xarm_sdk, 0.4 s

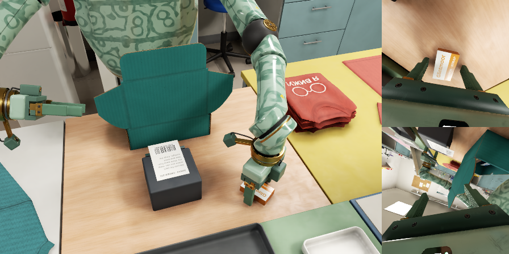R 541 -115 211, -6 97 -24, -80 -19 -57, 89. L 648 283 16, -2 0 -100, -70 71 1, 77. Base. Camera 1096 89 656, -73 6 -68, 9 100 -2
right.set_servo_cartesian([540.9, -115.2, 210.9, -112.6, 52.2, -14.5])
right.set_gripper_position(685)
left.set_servo_cartesian([648.1, 283.1, 15.6, 179.5, -0.7, -135.3])
left.set_gripper_position(598)
base.move(0.0, 0.0, 0.0)

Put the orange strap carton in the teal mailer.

right.set_servo_cartesian([540.6, -115.2, 211.2, -112.6, 52.2, -14.5])
left.set_servo_cartesian([648.0, 282.7, 16.2, 179.5, -0.6, -135.4])
left.set_gripper_position(310)
